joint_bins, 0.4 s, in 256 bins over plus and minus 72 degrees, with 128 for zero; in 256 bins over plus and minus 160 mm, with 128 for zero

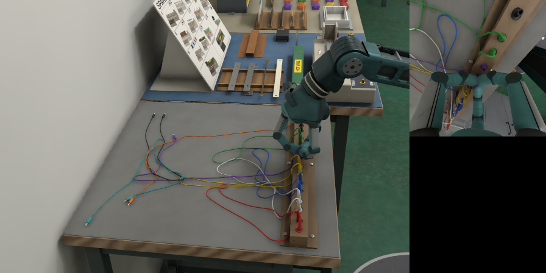R joints -12 -8 115 -9 -65 -162, 401 58 41, 5 6 -100, -100 8 -4, 0, tips 0 -8 135, 6 4 135, -9 5 135. Torso joints 734. Base. Camera 433 977 677, 16 -83 -54, -99 -16 -6

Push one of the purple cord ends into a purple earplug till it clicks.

128 128 126 128 130 129 8 128 130 127 126 127 126 130 127 126 128 128 128 128
